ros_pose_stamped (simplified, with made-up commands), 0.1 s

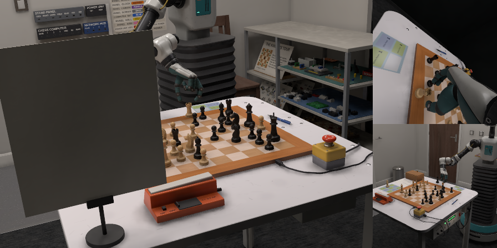R 481 -361 90, 18 -16 -97, 65 76 0, 48, tips 15 15 124, 24 78 125, 7 79 125, -10 40 66, -21 39 59. Base. Camera 1957 -1249 591, -81 48 -33, 53 85 -7
pose: {position: {x: 0.4806, y: -0.3613, z: 0.0901}, orientation: {x: 0.343, y: 0.932, z: -0.042, w: 0.112}}
gripper: {position: 0.0483}
thumb: {thumb_x: 0.0152, thumb_y: 0.0152, thumb_z: 0.1243}
index: {index_x: 0.0238, index_y: 0.0783, index_z: 0.1249}
middle: {middle_x: 0.0067, middle_y: 0.0787, middle_z: 0.1247}
ring: {ring_x: -0.0097, ring_y: 0.0401, ring_z: 0.0661}
little: {little_x: -0.0214, little_y: 0.0390, little_z: 0.0593}
base: {forward: 0.0000, left: 0.0000, turn_left: 0.000}

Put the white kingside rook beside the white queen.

pose: {position: {x: 0.4812, y: -0.3615, z: 0.0869}, orientation: {x: 0.343, y: 0.932, z: -0.043, w: 0.112}}
gripper: {position: 0.0453}
thumb: {thumb_x: 0.0152, thumb_y: 0.0212, thumb_z: 0.1243}
index: {index_x: 0.0238, index_y: 0.0728, index_z: 0.1249}
middle: {middle_x: 0.0067, middle_y: 0.0732, middle_z: 0.1246}
ring: {ring_x: -0.0098, ring_y: 0.0403, ring_z: 0.0653}
little: {little_x: -0.0212, little_y: 0.0390, little_z: 0.0588}
